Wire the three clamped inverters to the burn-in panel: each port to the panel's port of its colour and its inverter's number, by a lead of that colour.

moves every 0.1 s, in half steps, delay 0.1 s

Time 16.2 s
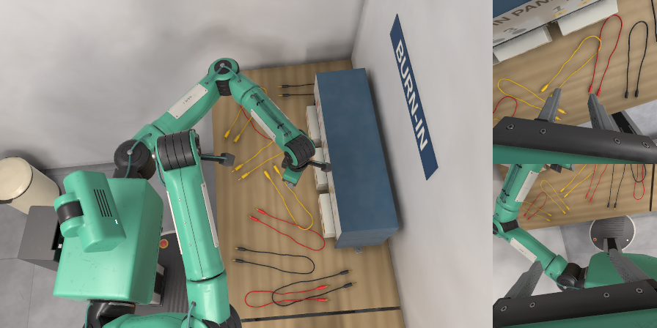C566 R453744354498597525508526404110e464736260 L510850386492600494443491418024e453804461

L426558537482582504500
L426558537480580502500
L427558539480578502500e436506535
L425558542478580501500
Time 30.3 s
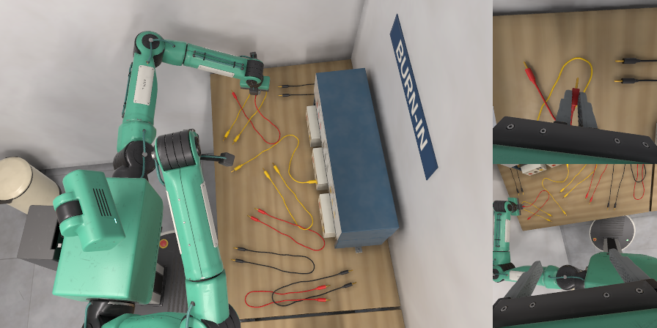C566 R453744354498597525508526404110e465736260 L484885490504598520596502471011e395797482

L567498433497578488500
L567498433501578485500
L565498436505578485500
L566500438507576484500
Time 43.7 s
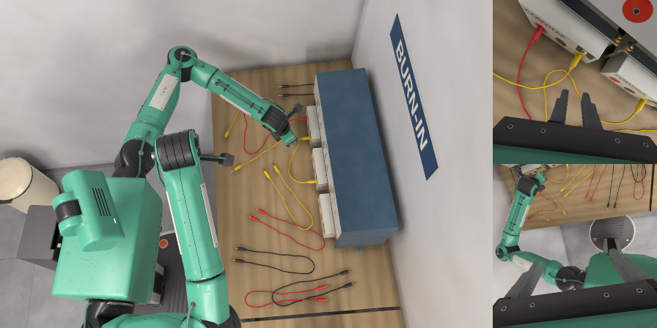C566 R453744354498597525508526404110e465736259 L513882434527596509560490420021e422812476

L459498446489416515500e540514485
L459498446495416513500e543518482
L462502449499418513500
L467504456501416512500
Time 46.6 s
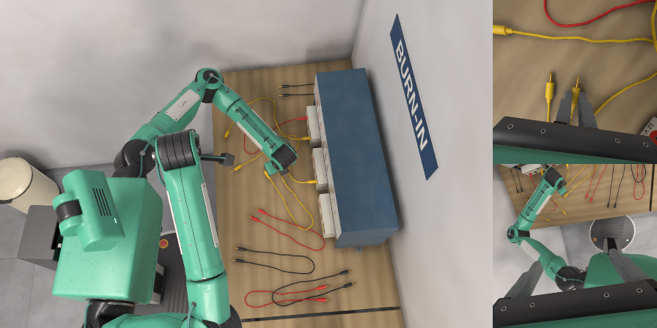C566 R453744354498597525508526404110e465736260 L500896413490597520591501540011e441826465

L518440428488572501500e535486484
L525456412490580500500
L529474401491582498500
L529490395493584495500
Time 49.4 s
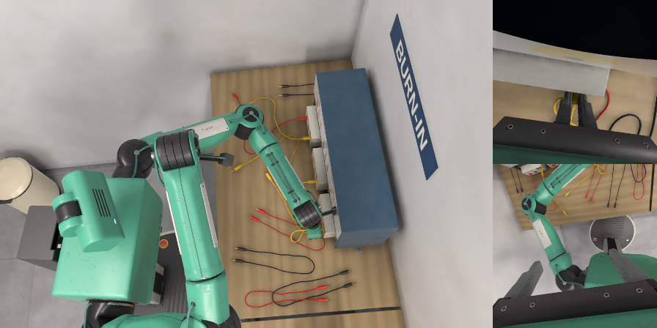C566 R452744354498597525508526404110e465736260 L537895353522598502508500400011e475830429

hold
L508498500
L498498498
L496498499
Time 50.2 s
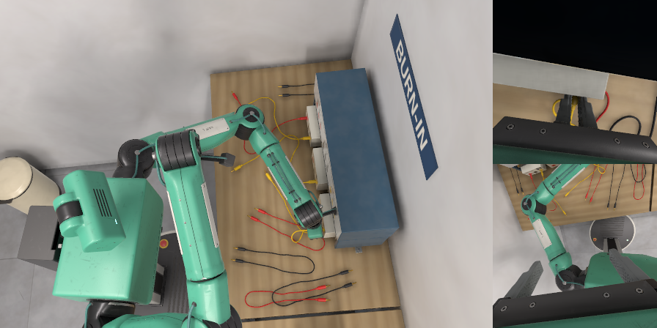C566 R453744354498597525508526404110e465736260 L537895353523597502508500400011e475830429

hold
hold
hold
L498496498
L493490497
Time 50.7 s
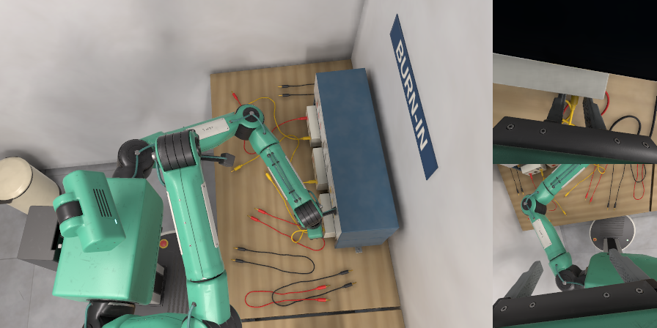C566 R453744354498597525508526404110e465736260 L537895353523597501508500400028e475830429

L491482498502504500500
L485470497504516501500e507478503
L477462497510532506496
L472460496514552509500
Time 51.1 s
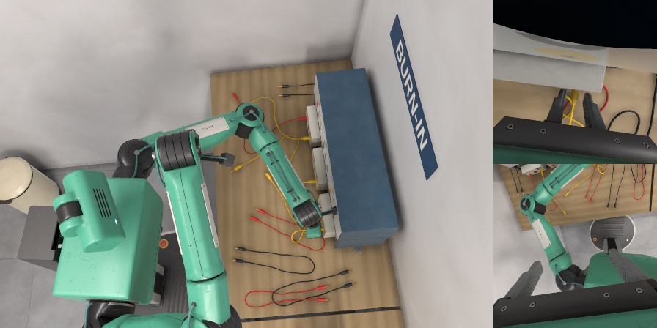C566 R453744354498597525508526404110e465736260 L535891353522597502500502400028e475826431

L470462496517568512497
L469468499518576516500
L466474502516580517500e510466498
L463484506514582517500
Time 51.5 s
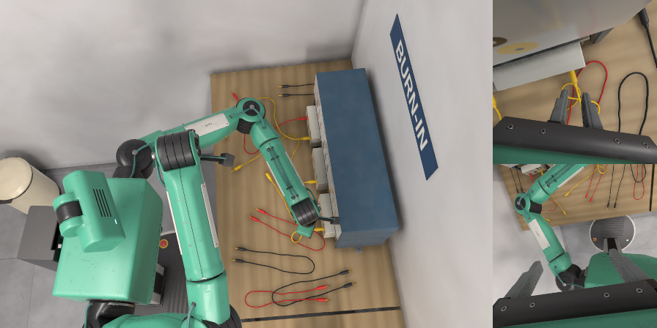C566 R453744354498597525508526404110e465736260 L529884353514599505450511414022e477819431

L458490514512580518500
L457496518510580518500
L455498520508582519500
L455498518504582520500
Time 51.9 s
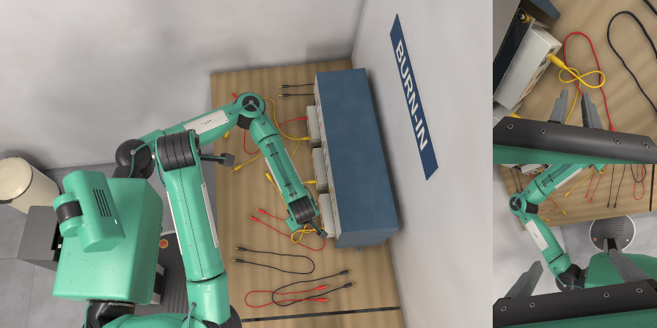C566 R453744354498597525508526404110e465736260 L520882356504600508409507459022e476816434

L455498517503582522500e496484511
L455498518503582522500
L457496518501582520500
L455498518497580521500
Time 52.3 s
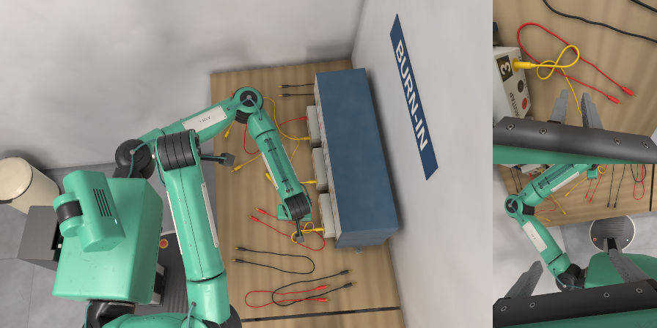C566 R453744354498597525508526404110e465736260 L511882360493599511402491520022e475813437

L455498518495580524500
L455498518495578524500
L456498516493578524500e494496510
L455498518489576525500e492492512
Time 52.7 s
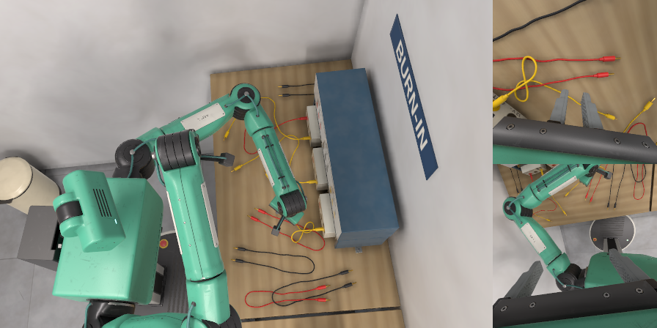C566 R453744354498597525508526404110e465736260 L501882365483598514434478572022e473813440

L455498518487576525500
L457498518485576526500
L457500518483576526500
L460506515481576527500
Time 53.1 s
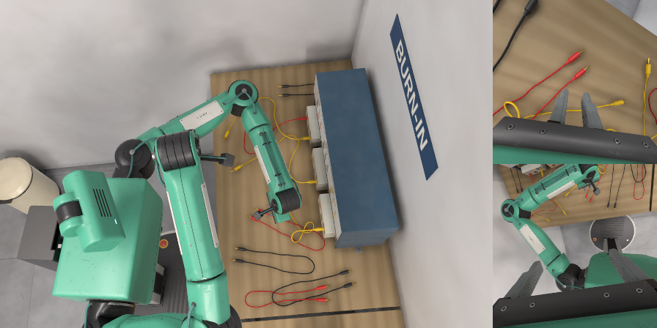C566 R453744354498597525508526404110e465736260 L492882369473595517488479597022e470813443

L466514512480574527500
L475524508481564525500e501512496
L483532506486548520500
L490530502492528510500
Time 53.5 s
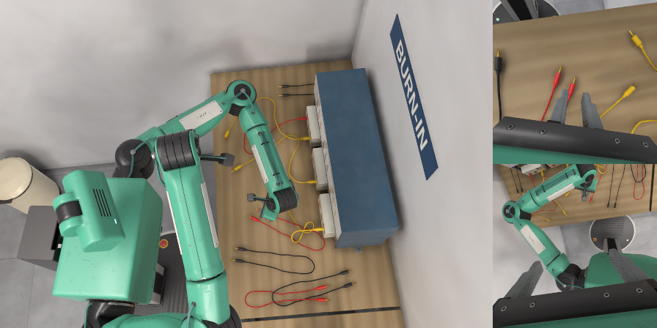C566 R453744354498597525508526404110e465736260 L486887372464591520540496592022e470815443

L494522499495512503500
L498512498
L498502500500500500500
L498498498
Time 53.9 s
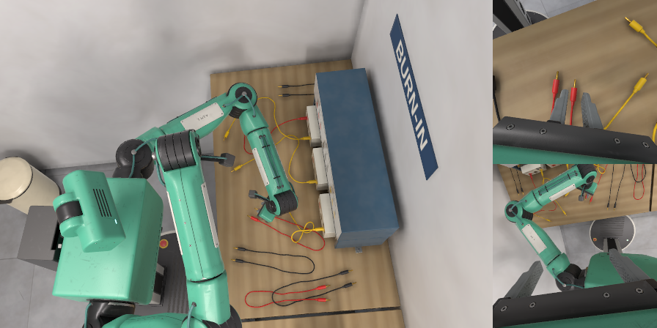C566 R453744354498597525508526404110e465736260 L485891372463591520548501588022e469817443

hold
hold
hold
L498512498502496500500
L498526498502492500500
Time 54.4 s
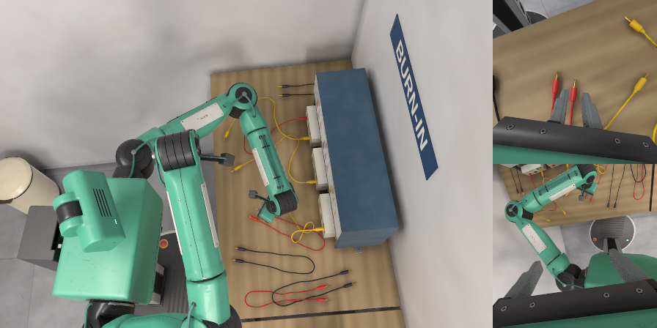C566 R453744354498597525508526404110e465736260 L485892372463591520547500588022e469818443

L498538498500492500500
L498544498500494500500
L498534498
L500518498500498498478
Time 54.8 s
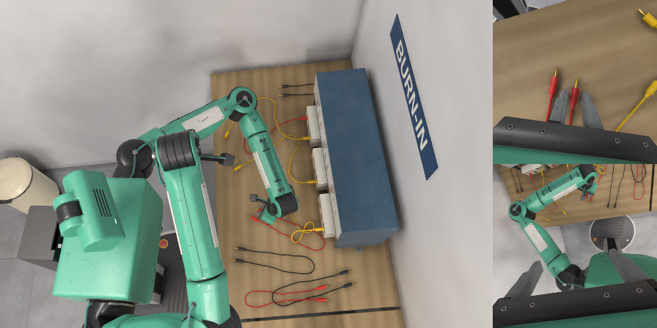C566 R453744354498597525508526404110e465736260 L485901372461590519543500590022e469822442

L499506496
hold
hold
L498498498
L498492498
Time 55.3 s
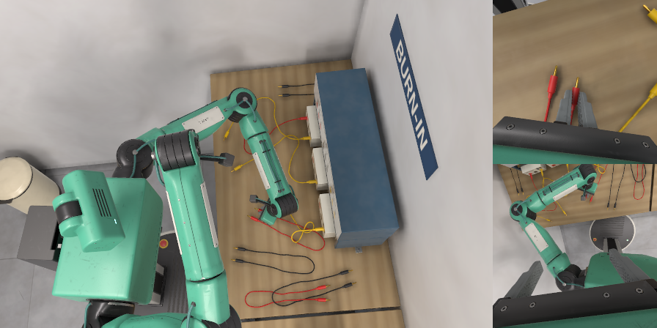C566 R453744354498597525508526404110e465736260 L485901372462591518543500590011e469823442

L498484498502498498500
L502472498506486492500
L508466498511470487500e501478506
L514466499516450480500e498476511
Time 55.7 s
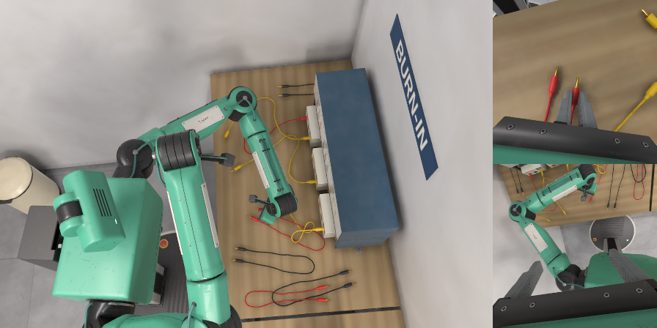C566 R453744354498597525508526404110e465736260 L486898372464592518536495593011e469820443

L516470500519434473500e494482512
L520472499520428471500e493486514
L521474501518426471500e494490510
L522474499516424470500e492490512
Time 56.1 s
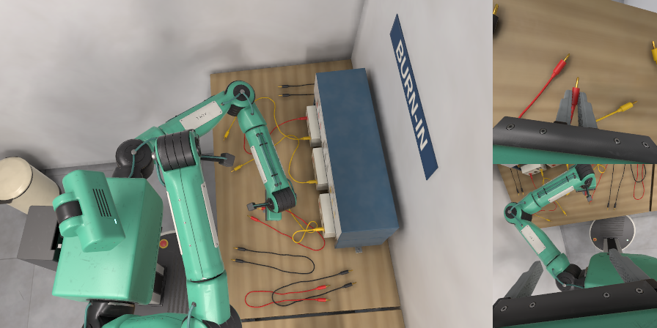C566 R453744354498597525508526404110e465736260 L490892372475595516486480597011e467816446

L522474499512426471500e492488512
L522476499510426471500
L523478501508422472500
L525482501504420472500
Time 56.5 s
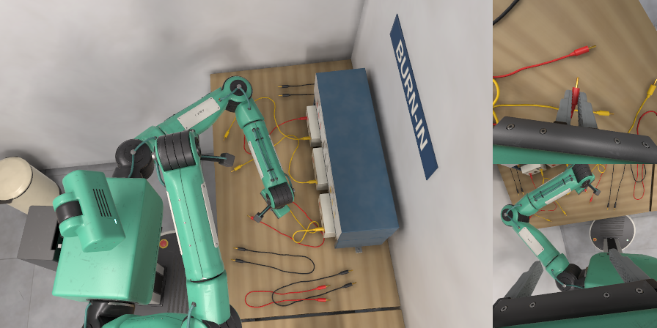C566 R453744354498597525508526404110e465736260 L495887373488598513432482571011e465814449

L527490500502420473500
L529494500500420473500
L529496500496420474500e493506506
L531498499492420473500e493508504
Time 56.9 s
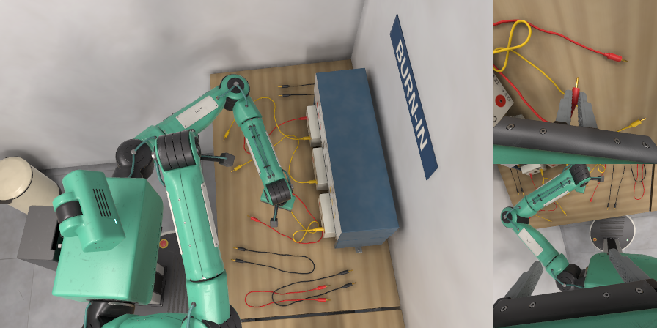C566 R453744354498597525508526404110e465736260 L502885373501599511402499519011e463816450

L531498499490420474500e491510506
L529498500488420476500
L529498502486422476500
L531498501484422477500
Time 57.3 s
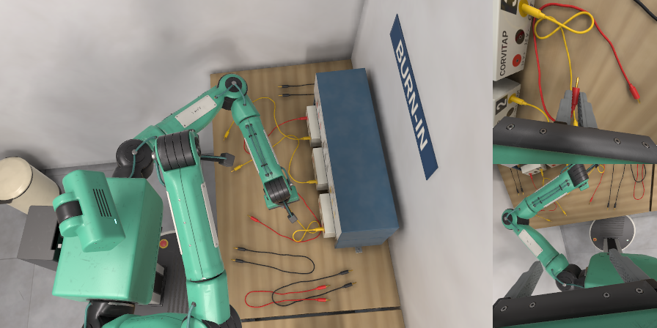C566 R453744354498597525508526404110e465736260 L509885373515599508410517459011e461819452

L531498499480424476500
L531500499478424476500
L531504501474426477500e488522503
L533520501472426478500e488528501
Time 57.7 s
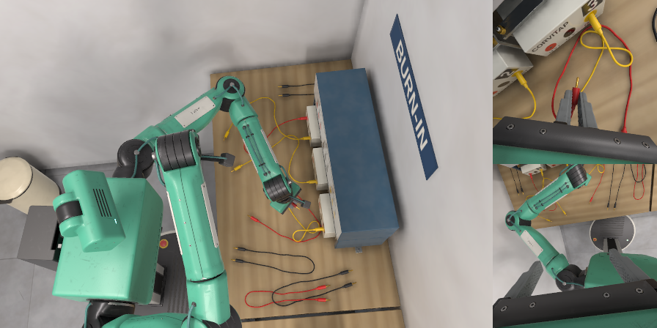C566 R453744354498597525508526404110e465736260 L516885374529596506451520415011e458823453

L535534500470428478500e489536496
L535538500473438481500
L533534501478452486500
L525522501486474493500
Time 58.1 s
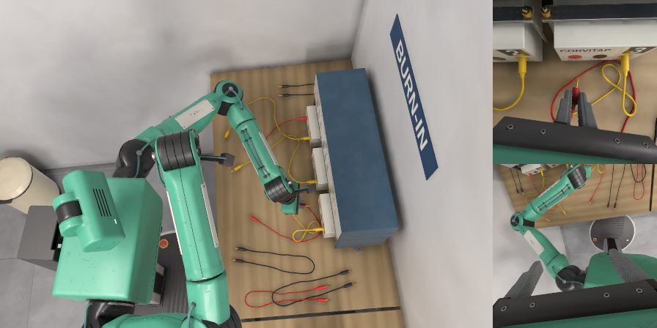C566 R453744354498597525508526404110e465736260 L524892375540592504499504400011e456831452

L514508499493490497500
L506500499
hold
hold
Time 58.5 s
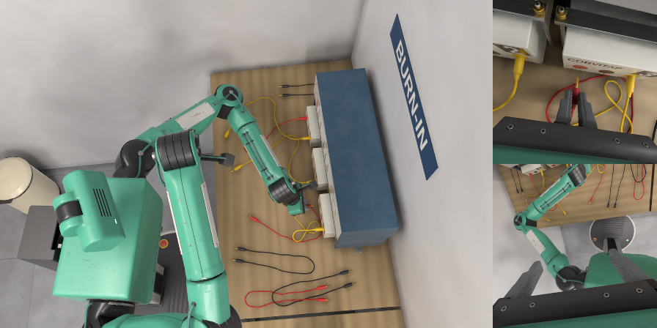C566 R453744354498597525508526404110e465736260 L527895375542591503508499400011e456832451

hold
L508498498
L518496498
L520496499
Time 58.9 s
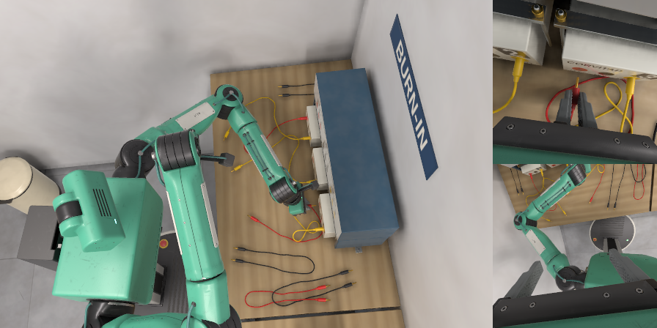C566 R453744354498597525508526404110e465736260 L529895375542591503507499400011e457832450

L516498500
L516498500
L521496501
L529496500
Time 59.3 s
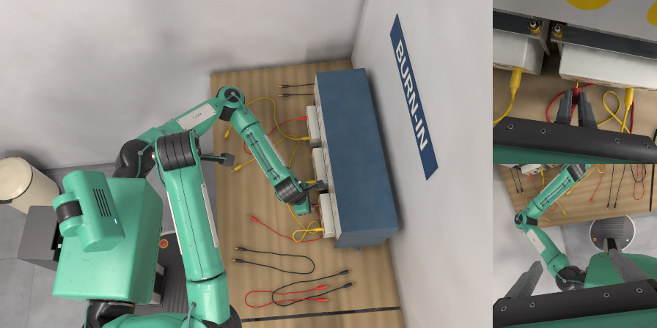C566 R452744354498597525508526404110e465736260 L533895375541591502507499400011e458832449

L533496501502498498500
L527496500
hold
L508498500
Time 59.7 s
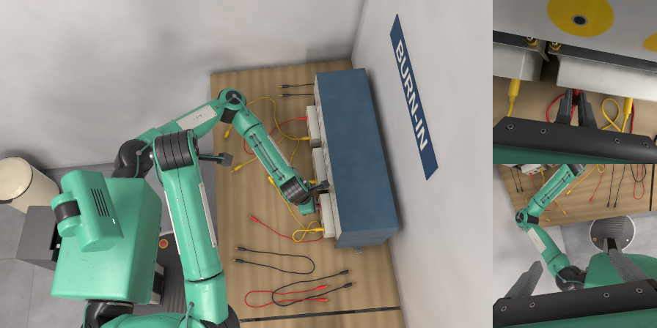C566 R452744354498597525508526404110e465736260 L536895375540592503508500400011e460833447

L498496500
L496496499
L496496499
hold
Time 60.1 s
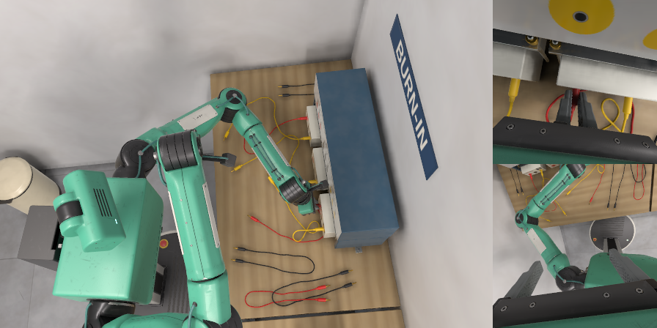C566 R453744354498597525508526404110e465736260 L536895375541591503508500400011e459833448

hold
L496496499500500500517
hold
hold
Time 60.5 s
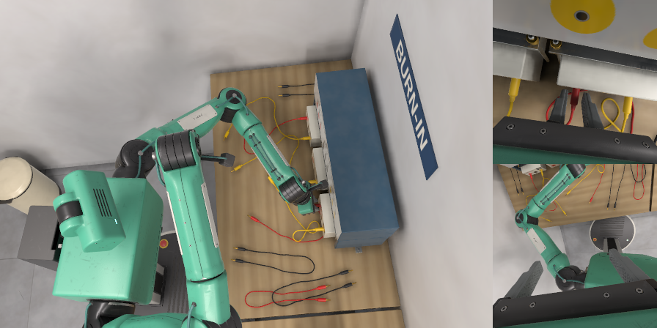C566 R453744354498597526508526404110e465736260 L536895375542591503508500400028e459833448

hold
hold
L495492497
L491482496502504500500
L481466496507516505500e506474507
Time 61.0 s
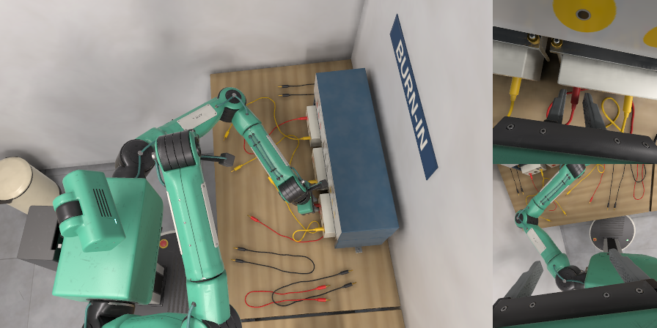C566 R453744354498597525508526404110e465736260 L535894375542591503508500400028e459832449

L472456496514532509495
L464454494522552516500
L455460490527568520500
L448470479526574523500
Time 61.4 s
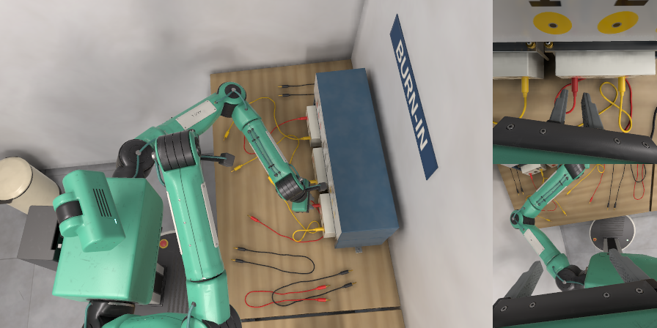C566 R453744354498597525508526404110e465736260 L529885375535594503478512403023e461824450

L444482472524576523500
L441492464522578524500e523476484
L438496461517578523500
L437498459514578524500
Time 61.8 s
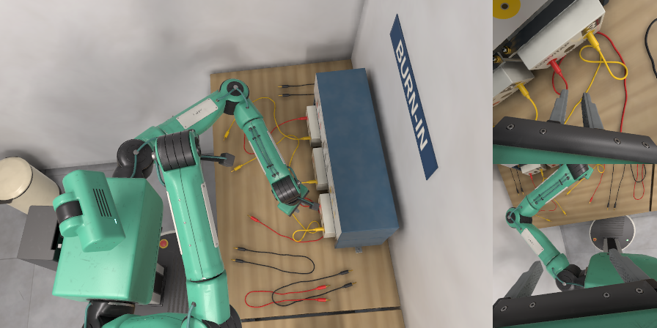C566 R453744354498597525508526404110e465736260 L517882368520598504427518434023e465819448

L436498461512578524500
L436498461509580523500
L438498461505582523500
L438498461503582524500e524496470
